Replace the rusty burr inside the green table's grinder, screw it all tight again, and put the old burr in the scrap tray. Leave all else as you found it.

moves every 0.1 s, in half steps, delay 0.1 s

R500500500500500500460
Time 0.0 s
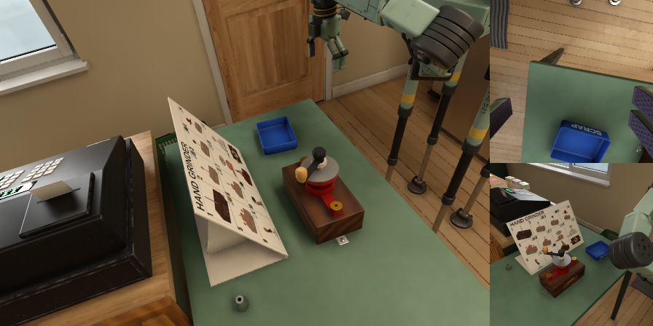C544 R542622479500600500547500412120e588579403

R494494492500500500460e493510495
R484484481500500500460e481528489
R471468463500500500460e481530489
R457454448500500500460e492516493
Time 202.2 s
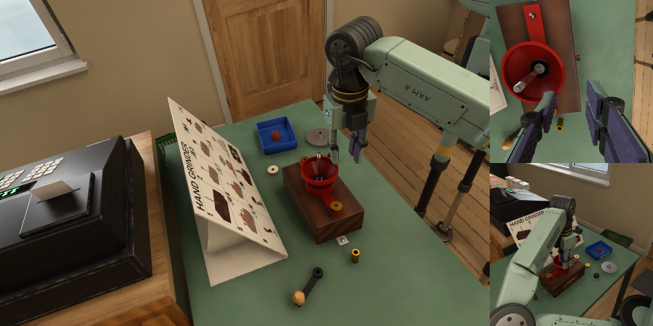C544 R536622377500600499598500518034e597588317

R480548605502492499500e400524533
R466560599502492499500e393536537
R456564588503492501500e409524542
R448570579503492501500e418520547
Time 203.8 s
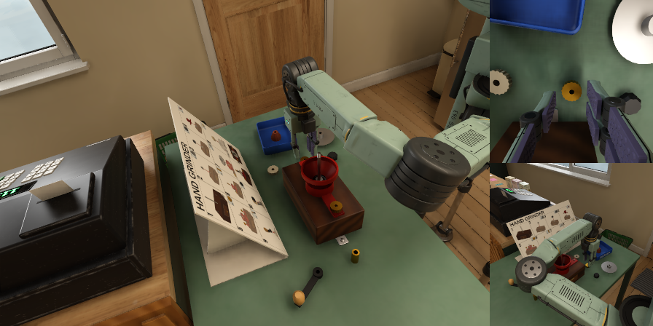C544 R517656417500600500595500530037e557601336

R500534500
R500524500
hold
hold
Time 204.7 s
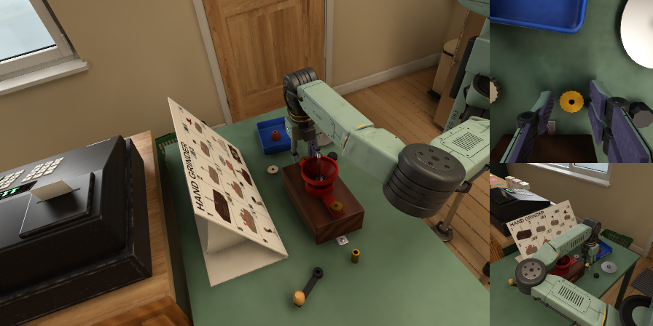C544 R517662417500600500595500530037e556604336

hold
hold
hold
hold
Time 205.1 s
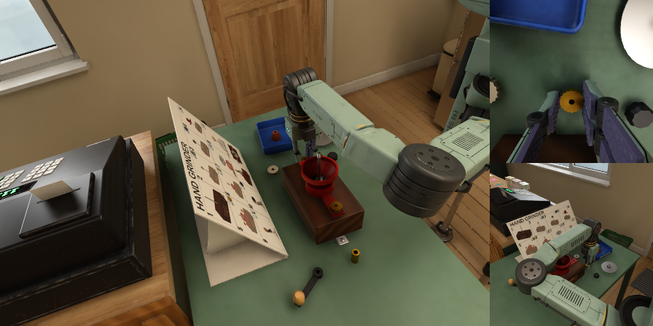C544 R517662417500600500595500530025e556604336

R500492500500492500500
R500476500500476500500
R499458498500452500500
R501446497500428500500e511470504
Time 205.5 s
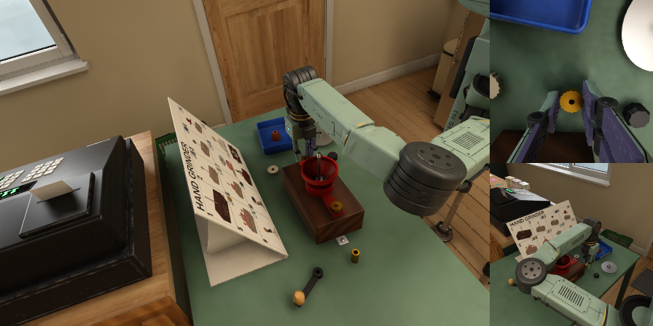C544 R517660417500600500593500537025e557602336

R500442496500408500500e509480500
R499446494500402500500e511474504
R499450494502396499500e508482503
R500452491500396500500e510480502
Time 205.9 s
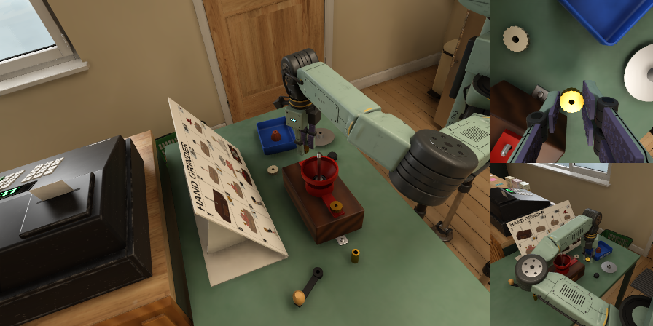C544 R517649416500600500555500583025e559597337

R499456489500396500500e506490499
R497456486500396500500e515476499
R499462480500396500500e513484496
R498462472499396498500e521480492
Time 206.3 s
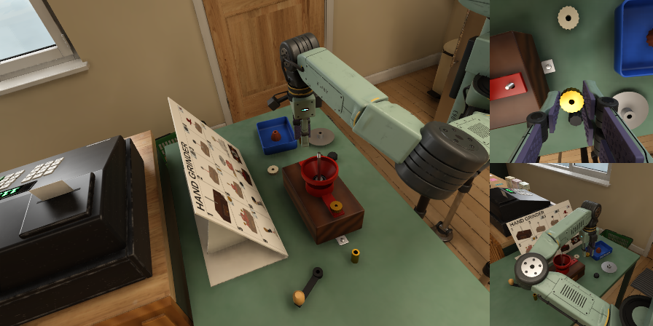C544 R517639414500600500485500599025e561593336

R497472466501398497500e517496485
R498482459500398500500e523496480
R496496451500398500500e534490474
R496508446500402500500e531504472
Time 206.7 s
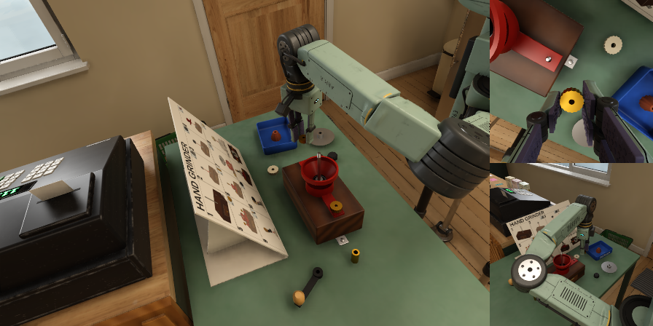C544 R516633407500600500421500561025e565591333

R496516451500416500500e523510475
R497522462500436500500e523504480
R499518476499460498500e518498487
R500508491
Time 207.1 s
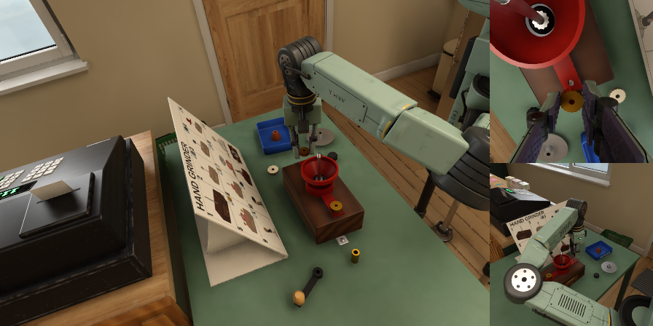C544 R515636397500600500400500505025e572591328

R499504498498496501500
hold
R500500500500500500500
R500502500
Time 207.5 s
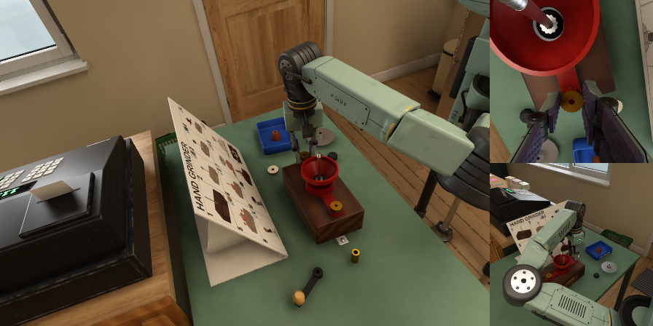C544 R515637396500600500400500498025e572591328

R500512500
R500518500
R500520500
R500516500
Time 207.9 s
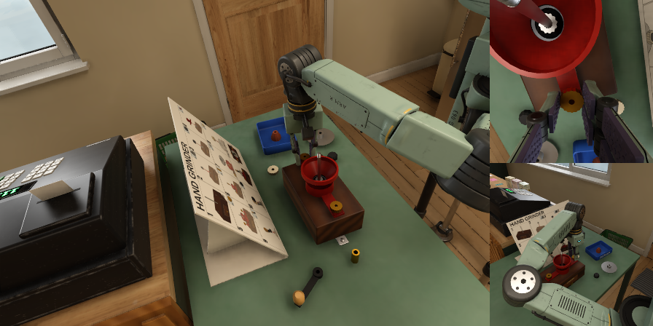C544 R515640396500600500400500498025e572592327

hold
hold
R500504500500548500500
R500504500501596502500
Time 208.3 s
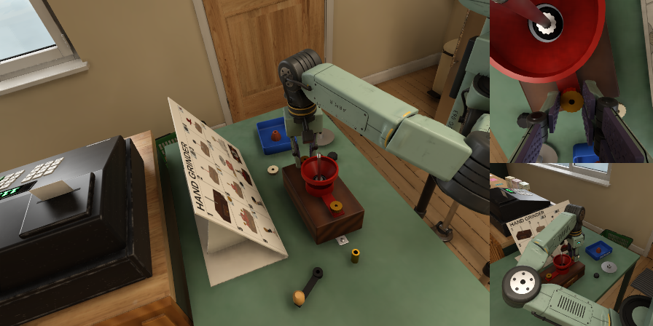C544 R515641396500600500400500498025e572593327

R498504501500620500500e476554492
R498504501500622500500
R499504503500628500500e491524495
R499504503500624500500e497506499
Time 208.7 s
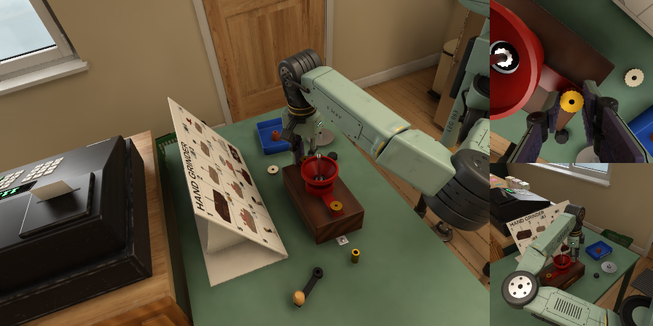C544 R515641396500600500426500568025e568602326

R501504502500626500500e502498499
R501504502500628500500e497508499
R501504502500624500500e500502500
R501504502500624500500e498504501
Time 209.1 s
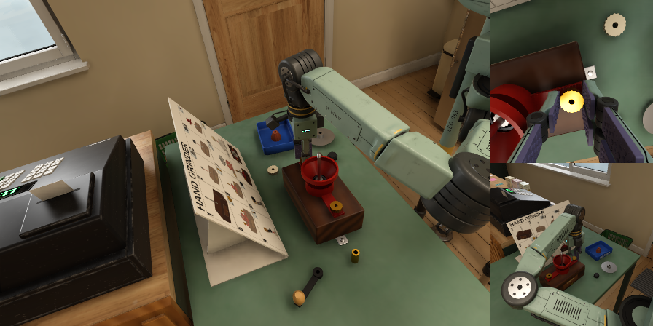C544 R515641396500600500507500600025e568602326

R501504502500626500500e500500500
R501504502500624500500e501494502
R501504502500626500500e498500501
R501504502500624500500e498502501
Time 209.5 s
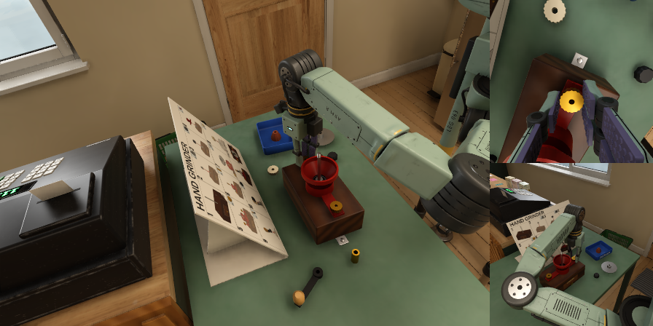C544 R515641396500600500582500557025e568602326

R501504502498626501500e496504502
R501504502498626501500e500502500
R501504502500624500500e497506499
R500504500500628500500e504496498
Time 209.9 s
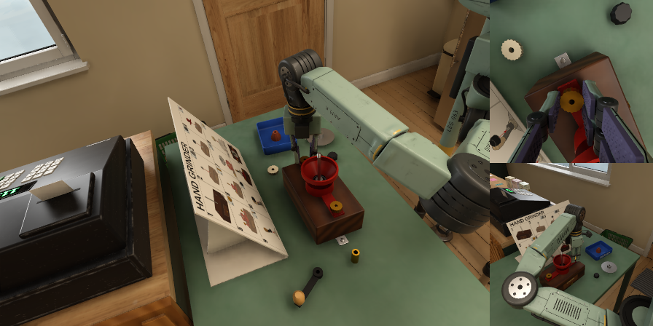C544 R515641396500600500596500473025e567602326

R500504500500624500500e499504498
R500504500500624500500e502500499
R500504500500626500500e500502500
R500504500500626500500e504498498
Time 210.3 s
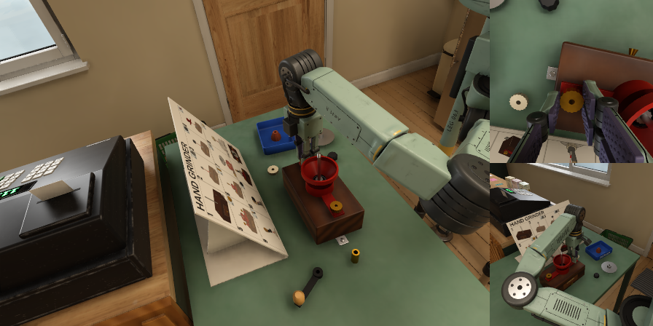C544 R515641396500600500539500408025e568602326

R500504500500626500500
R500504500500614500500e488526499
R500504500500572500500
R500502500500530500500
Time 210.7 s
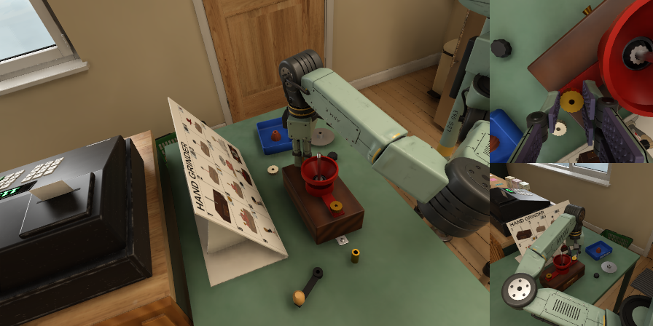C544 R515641396500600500455500411025e567605325

hold
R500502500500502500500
hold
R500504500500500500515
R500504500500500500509
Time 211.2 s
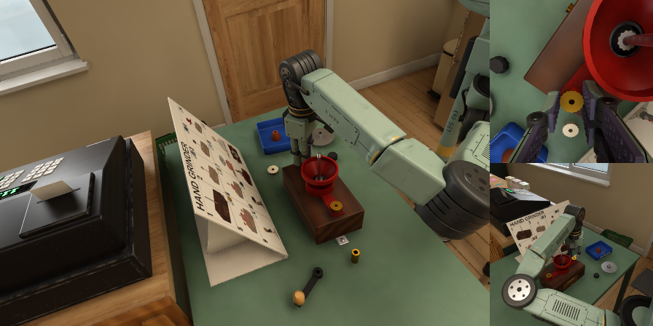C544 R515641396500600500443500418025e566606325

hold
hold
R501498502500494500500
R499498503500466500500
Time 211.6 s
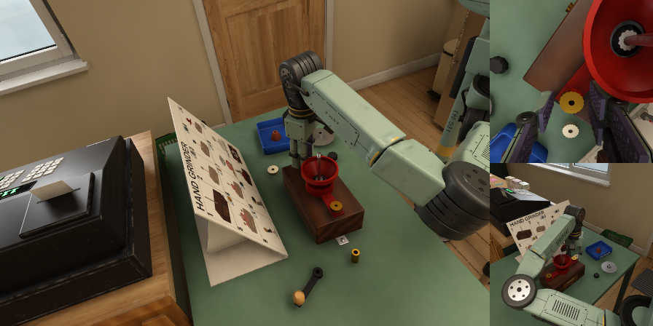C544 R515642396500600500443500418040e566606325

R497496504500432500500
R498498501500402500500
R498498501500384500500
R500500500500376500500
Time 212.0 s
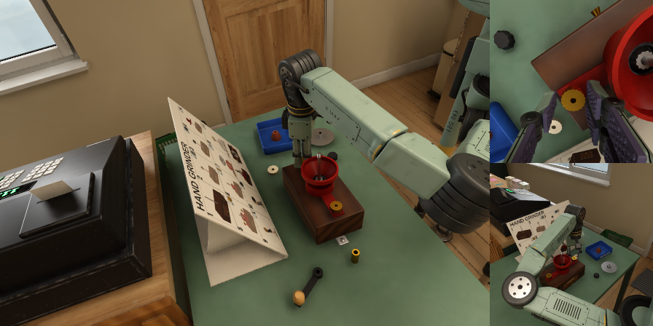C544 R515641396500600500483500401034e568601326

R500500500500376500500
R500500500500374500500e513476503
R500498500501376502500e499506498
R499500498503376501500e499506498
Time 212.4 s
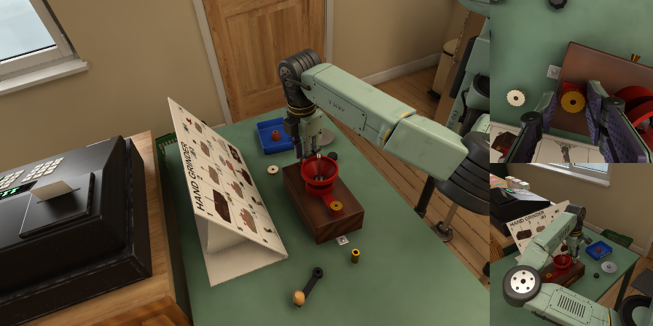C544 R515641396500600499566499425034e571593327

R500500500502378499500e499502498
R500500500500378500500e500500500
R500500500500376500500e500500500
R501500497500378500500e499504498
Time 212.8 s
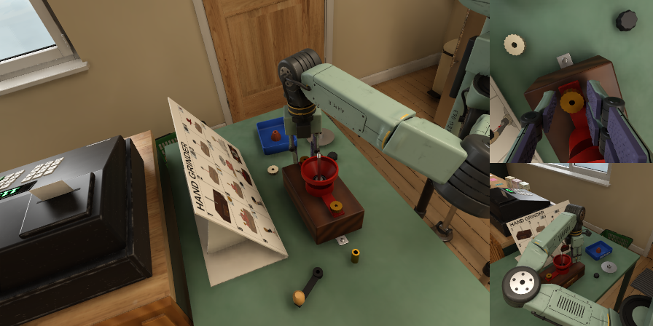C544 R515641396500600500600500505034e571594327

R500500500500376500500e503494501
R500502500500376500500e500502500
R500500500500374500500e502500499
R500500500502376499500e500500500
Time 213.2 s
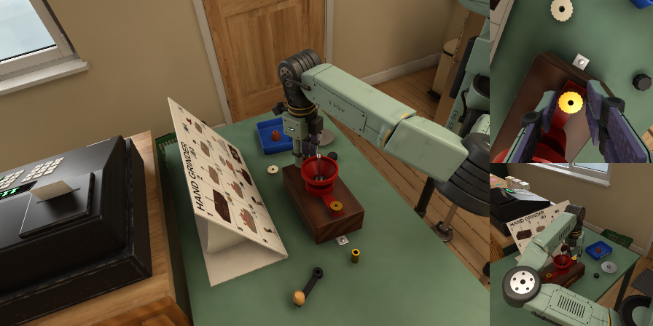C544 R515641396500600500559500581034e571594327

R500500500500378500500e500500500
R500500500500378500500e502498499
R500500500500378500500e499502498
R500500500500378500500e503494501
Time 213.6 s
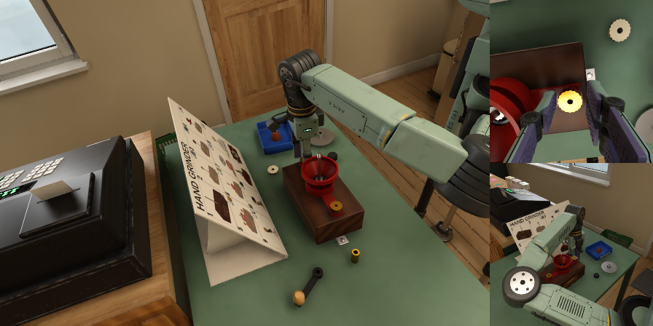C544 R515641396500600500473500596034e571594327

R501500502500376500500e500500500
R500500500500378500500e500502500
R500500500500378500500e500500500
R502500499500392500500
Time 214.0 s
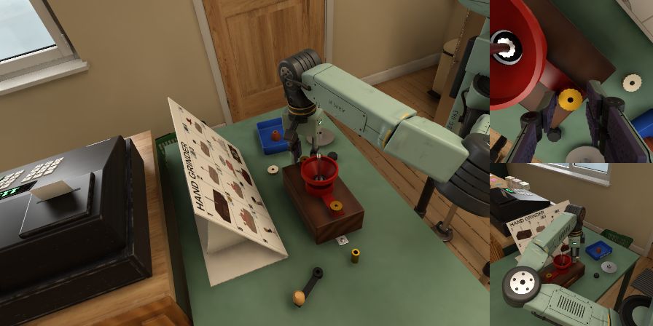C544 R515641396500600500408500540034e572594327

R502500499500408500500
R501500497500446500500
R500500500502482499500
hold
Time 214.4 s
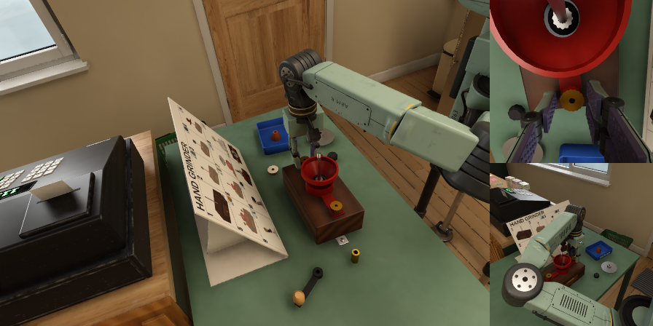C544 R515641396500600500402500478034e574589328

R500500500500500500500
hold
R500500500500500500466
hold
hold
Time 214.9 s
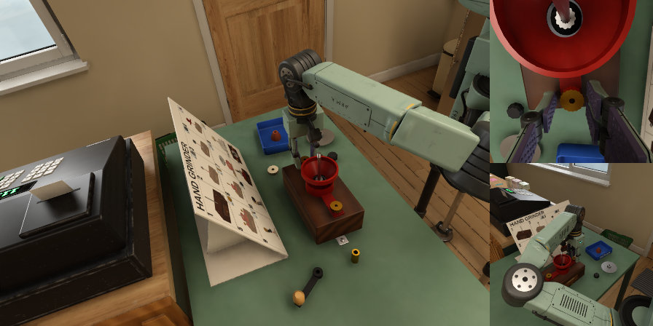C544 R515641396500600500403500477032e574589328

hold
hold
hold
hold
